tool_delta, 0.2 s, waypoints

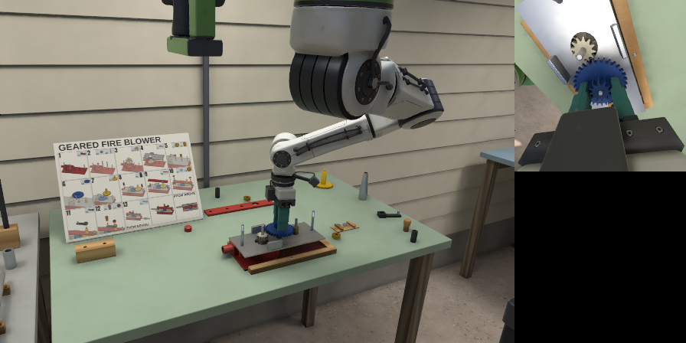R 86 520 1031, 0 100 -1, -21 1 98, 33. Base. Camera 609, 1 33 94, 100 -4 0

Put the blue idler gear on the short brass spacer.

R500500503500500500488 B500500500
